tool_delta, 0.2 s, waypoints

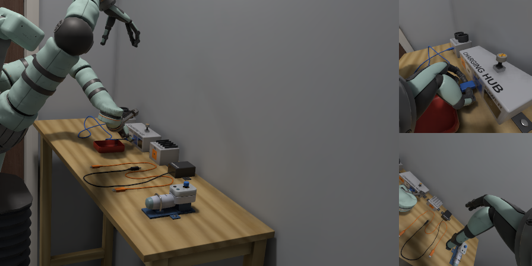R -225 186 1569, 0 100 0, 87 0 49, 81, tips 13 -10 103, 18 89 104, 3 90 105. L -211 589 1886, 53 80 28, 47 0 -88, 6, tips 15 -26 91, 17 -50 92, 5 -38 52. Base. Camera 614, 3 27 96, 100 -9 0

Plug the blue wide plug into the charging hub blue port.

R500501500 L501500502500500500494t503481490i502518489m500500500 B500500500
